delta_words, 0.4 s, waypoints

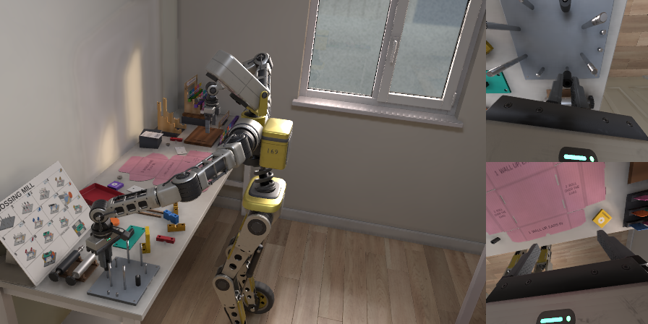R -119 841 2114, 0 100 0, 22 0 98, 110. L -415 991 1175, 1 100 0, -47 0 -88, 16. Base. Camera 1072, 3 44 90, 100 -6 0

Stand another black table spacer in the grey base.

R right 0 L right 2 down 25 near 1 tipleft 1 close 8 B500500500
